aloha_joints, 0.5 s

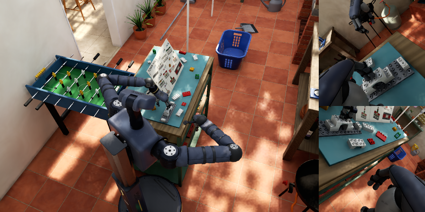R joints 87 43 -105 117 -124 44 -141, 474 -57 940, 1 1 -100, 65 76 1, 44, tips 15 17 124, 24 77 126, 6 76 125, -10 40 66, -21 39 59. L joints 73 75 -87 119 98 -46 -31, 431 234 953, 1 -1 -100, -40 92 -1, 58, tips 15 -11 124, 24 -83 125, 7 -83 125, -10 -40 66, -21 -39 59. Torso joints 733. Base. Camera -373 -751 2437, 40 51 -76, 73 -68 -7
[1.270, 1.306, -1.521, 2.070, 1.707, -0.800, -0.539, 0.60, 0.015, -0.011, 0.124, 0.024, -0.083, 0.125, 0.007, -0.083, 0.125, -0.010, -0.040, 0.066, -0.021, -0.039, 0.059, 1.511, 0.745, -1.834, 2.045, -2.159, 0.760, -2.459, 0.46, 0.015, 0.017, 0.124, 0.024, 0.077, 0.126, 0.006, 0.076, 0.125, -0.010, 0.040, 0.066, -0.021, 0.039, 0.059, 0.733, 0.000, 0.000, 0.000]

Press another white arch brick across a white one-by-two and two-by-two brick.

[1.337, 1.314, -1.462, 2.098, 1.744, -0.911, -0.486, 0.60, 0.015, -0.010, 0.124, 0.024, -0.083, 0.126, 0.007, -0.083, 0.125, -0.010, -0.040, 0.066, -0.022, -0.039, 0.060, 1.512, 0.745, -1.834, 2.045, -2.158, 0.760, -2.461, 0.46, 0.015, 0.017, 0.124, 0.024, 0.077, 0.126, 0.006, 0.076, 0.125, -0.010, 0.040, 0.066, -0.021, 0.039, 0.060, 0.733, 0.000, 0.000, 0.000]
